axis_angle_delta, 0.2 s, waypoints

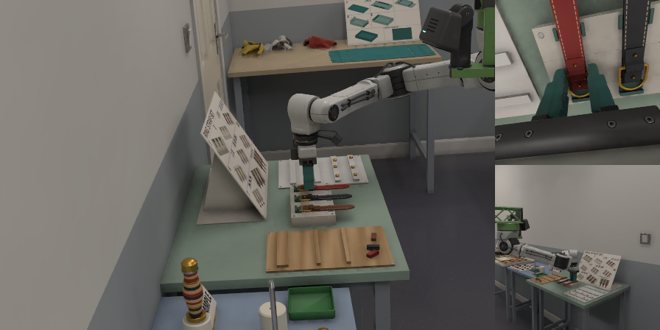R 844 16 44, 0 0 -100, -22 97 0, 29. Base. Camera 489 1775 805, 27 -89 -36, -96 -26 -9

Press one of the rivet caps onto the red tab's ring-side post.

position: -0.1 -0.3 1.3
